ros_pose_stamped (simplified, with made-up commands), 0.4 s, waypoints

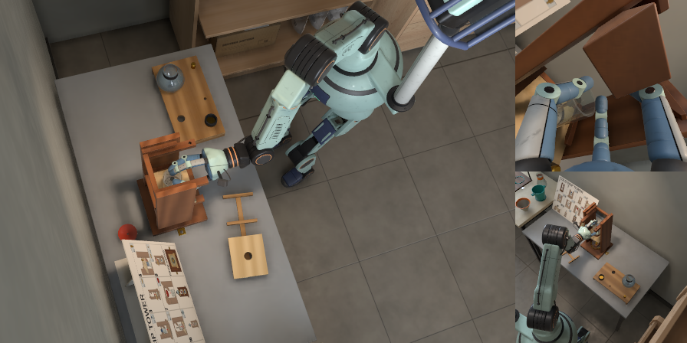R 655 109 280, 98 -20 -7, -14 -86 50, 24, tips 0 -20 147, 17 10 147, -17 10 147. Base. Camera 938 578 1945, -28 -21 -94, -85 51 14
pose: {position: {x: 0.6554, y: 0.1092, z: 0.2802}, orientation: {x: 0.721, y: 0.116, z: 0.639, w: 0.242}}
gripper: {position: 0.0239}
thumb: {thumb_x: 0.0000, thumb_y: -0.0200, thumb_z: 0.1466}
index: {index_x: 0.0170, index_y: 0.0098, index_z: 0.1467}
middle: {middle_x: -0.0174, middle_y: 0.0105, middle_z: 0.1469}
base: {forward: 0.0000, left: 0.0000, turn_left: 0.000}

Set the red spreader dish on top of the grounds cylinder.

pose: {position: {x: 0.5952, y: 0.1216, z: 0.2865}, orientation: {x: 0.718, y: 0.116, z: 0.642, w: 0.243}}
gripper: {position: 0.0240}
thumb: {thumb_x: 0.0000, thumb_y: -0.0206, thumb_z: 0.1466}
index: {index_x: 0.0164, index_y: 0.0095, index_z: 0.1465}
middle: {middle_x: -0.0172, middle_y: 0.0103, middle_z: 0.1470}
